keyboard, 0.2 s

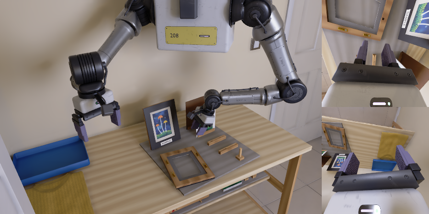R -194 374 595, 2 100 -3, -73 -1 -68, 94. L 132 684 1019, -37 93 2, -39 -18 90, 37. Base. Camera 854, -3 47 88, 100 7 0

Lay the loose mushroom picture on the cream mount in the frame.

L> d13 r18 w42 k2 q1 l1
